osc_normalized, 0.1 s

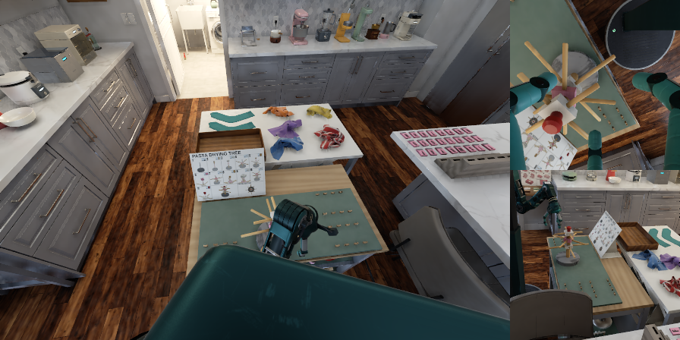R -27 -350 353, -1 0 -100, 64 77 0, 98, tips 0 -58 153, 49 29 153, -50 29 153. Base. Head -75 50. Camera 50 -75 1003, 16 -62 -77, -97 -25 0

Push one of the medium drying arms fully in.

[0.027, -0.019, 0.031, -0.001, 0.057, 0.014, -0.33, 0.000, 0.000, 0.000, 0.000, 0.000, 0.000, 0.000, 0.000, 0.000, 0.000, 0.000, 0.000, 0.000, 0.000]
